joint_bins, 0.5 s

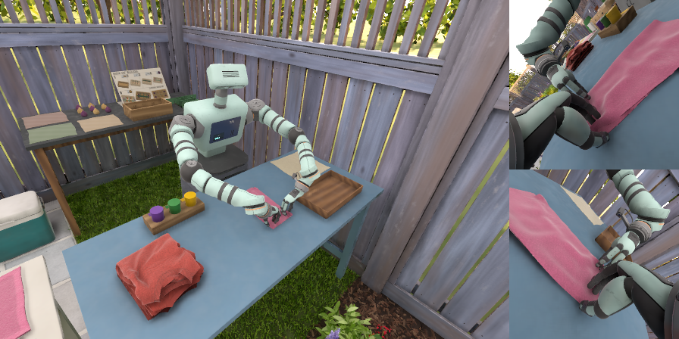R joints 84 42 -68 53 146 -76 -54, 642 -119 14, -1 10 -100, 0 100 10, 22, tips 13 22 104, 18 56 105, 4 56 105. L joints 90 29 -73 52 137 -64 -44, 636 -13 14, 0 -10 -99, -5 99 -10, 24, tips 13 -21 105, 18 -58 105, 3 -57 106. Torso joints 141. Base. Camera 1177 -715 775, -63 57 -53, 65 76 4

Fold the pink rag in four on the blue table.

122 124 145 127 115 121 135 21 128 131 128 128 123 128 128 122 128 129 125 128 124 128 128 128 21 128 124 128 128 133 128 128 135 128 128 128 128 128
